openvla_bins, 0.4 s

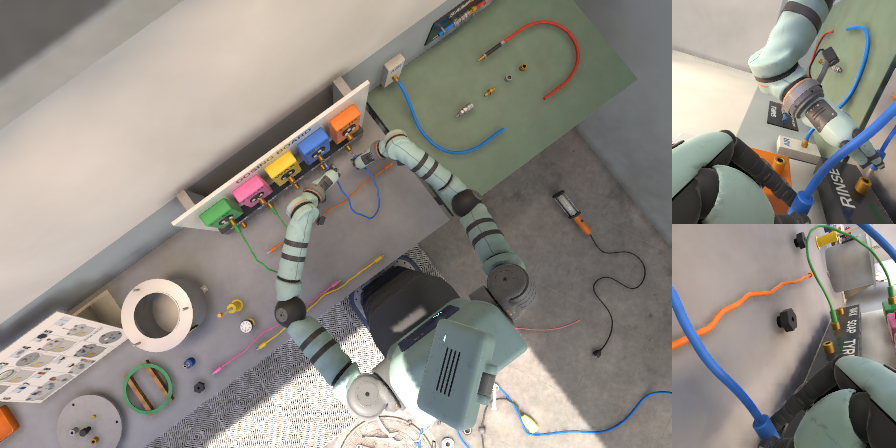R 74 -230 1276, -25 -30 92, -80 59 -2, 2, tips 11 28 104, 14 48 106, 6 38 52. L -20 -169 1142, -4 -49 87, -74 60 30, 2, tips 12 -28 104, 13 -48 106, 6 -38 53. Base. Camera 1323, -1 -6 -100

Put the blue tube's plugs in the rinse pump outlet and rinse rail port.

126 124 129 125 130 139 0 128 128 128 128 128 128 128 128 128 125 123 128 123 133 128 0 128 128 128 128 128 128 128 128 128 128 128 128
